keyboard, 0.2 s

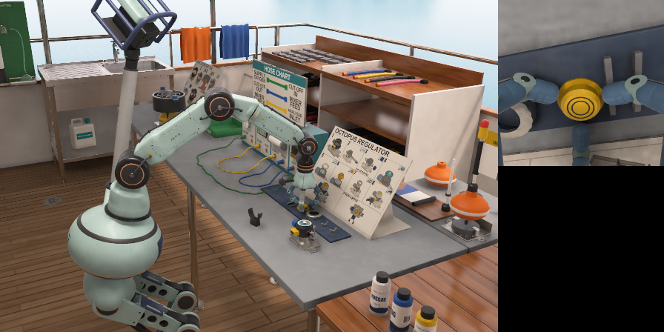R 208 868 1708, 0 100 0, 22 0 98, 44, tips 0 -31 133, 25 15 132, -26 15 133. Base. Camera 883, 0 38 92, 100 0 0

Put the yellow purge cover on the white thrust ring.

> f2 x1 thumb 0 2 0 index -2 -1 0 middle 2 -2 0
